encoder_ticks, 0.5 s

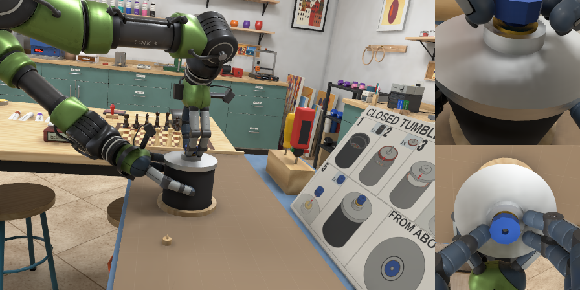R joints -15 20 71 39 -85 98, 566 -19 143, 0 -1 -100, 11 -99 1, 31, tips 0 -25 145, 12 24 146, -12 22 146. L joints -28 1 56 130 -25 -35, 561 -16 67, 94 -9 -34, -10 -99 -1, 102, tips 0 60 145, 12 -60 147, -12 -59 147. Torso joints 812. Camera 385 -754 354, 30 92 -26, 95 -28 11
1874,2281,2858,2488,1077,3162,31,0,-25,145,12,24,146,-12,22,146,1732,2063,2684,3524,1763,1648,102,0,60,145,12,-60,147,-12,-59,147,812

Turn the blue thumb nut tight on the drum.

1866,2383,2700,2445,829,2756,19,0,-19,145,12,17,147,-12,17,146,1733,2064,2677,3529,1762,1643,87,0,20,143,12,-28,147,-12,-27,146,812
